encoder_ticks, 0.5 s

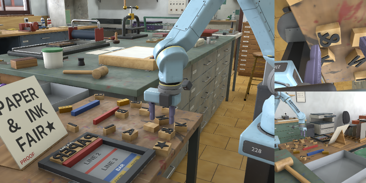R joints 46 27 13 117 -25 47 -45, 408 -253 68, -6 0 -100, 16 -99 -1, 53. Torso joints 489. Base. Camera 1044 132 388, -74 -60 -30, -63 78 0
2568,2355,2201,3378,1769,2579,1536,53,489,0,0,2048

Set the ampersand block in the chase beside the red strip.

2578,2331,2194,3437,1772,2549,1539,53,489,0,0,2048
